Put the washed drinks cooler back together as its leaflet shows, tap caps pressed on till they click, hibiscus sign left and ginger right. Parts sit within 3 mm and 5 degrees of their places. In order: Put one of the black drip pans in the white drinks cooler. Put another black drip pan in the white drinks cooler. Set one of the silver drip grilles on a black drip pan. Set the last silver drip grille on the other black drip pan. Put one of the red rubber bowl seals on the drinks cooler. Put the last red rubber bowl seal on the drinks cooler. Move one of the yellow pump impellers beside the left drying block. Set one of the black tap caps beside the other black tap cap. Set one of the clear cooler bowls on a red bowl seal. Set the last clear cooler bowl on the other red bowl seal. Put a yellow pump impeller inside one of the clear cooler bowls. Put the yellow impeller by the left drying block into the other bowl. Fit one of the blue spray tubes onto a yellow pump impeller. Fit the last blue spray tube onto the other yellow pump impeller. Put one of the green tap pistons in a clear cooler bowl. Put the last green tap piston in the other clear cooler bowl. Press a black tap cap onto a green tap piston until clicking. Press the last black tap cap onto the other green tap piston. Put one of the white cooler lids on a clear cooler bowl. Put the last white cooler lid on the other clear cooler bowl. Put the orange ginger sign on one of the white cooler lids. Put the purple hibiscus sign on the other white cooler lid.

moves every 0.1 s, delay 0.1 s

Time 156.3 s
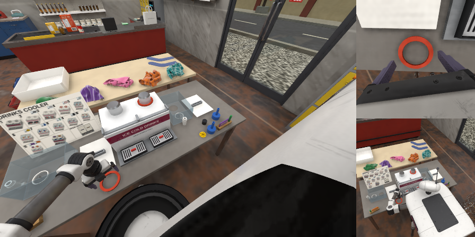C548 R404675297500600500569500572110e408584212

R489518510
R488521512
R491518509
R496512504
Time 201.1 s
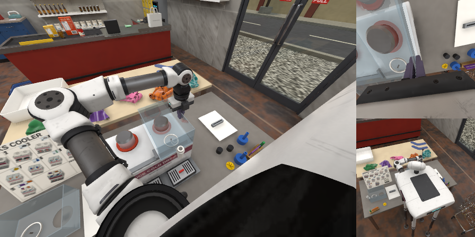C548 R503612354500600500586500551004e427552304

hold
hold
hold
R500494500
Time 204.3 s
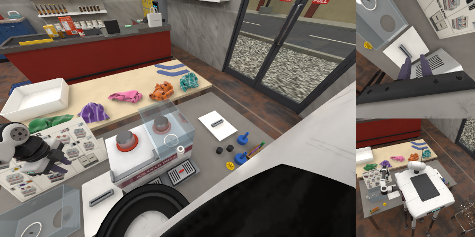C548 R384625291500600500482500598024e411570206

R446529474500485501500
R447529474500486501500
R447529474500487501500
R448528475500489501500
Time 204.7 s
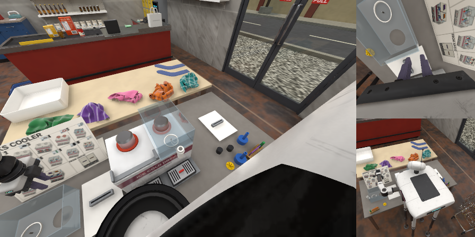C548 R362638280501600500462500592024e412576204

R450527477500490501500
R458523481500492501500
R467517486500495501500
R479510491500497501500
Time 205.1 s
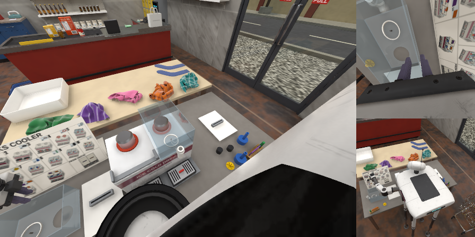C548 R344649270501600500450501586024e410581209

R490504497
hold
hold
hold
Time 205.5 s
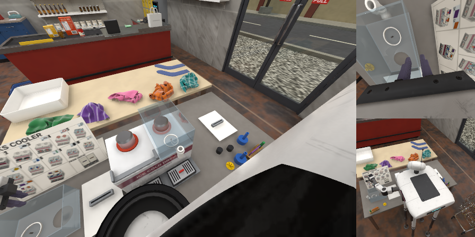C548 R340651268500600500448500586024e409582211

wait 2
R500499501
hold
R500500501
hold
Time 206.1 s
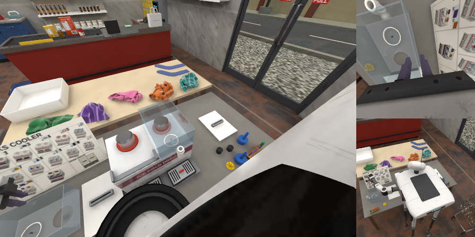C548 R340650269500600500448500586024e409582211

hold
R500509499
R500519498
R500525499
R500525500
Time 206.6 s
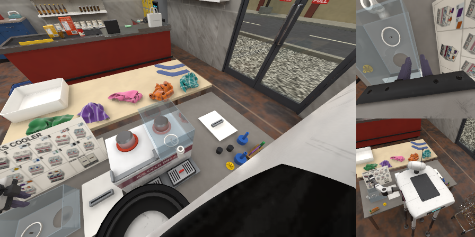C548 R340656268500600500448500586024e409584211

R500524500
R500521500
R499512500
hold
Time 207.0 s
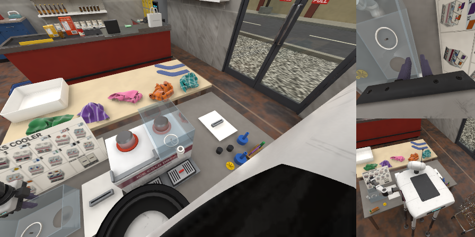C548 R340665268500600500448500586024e409589213

hold
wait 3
R500500499
hold
hold
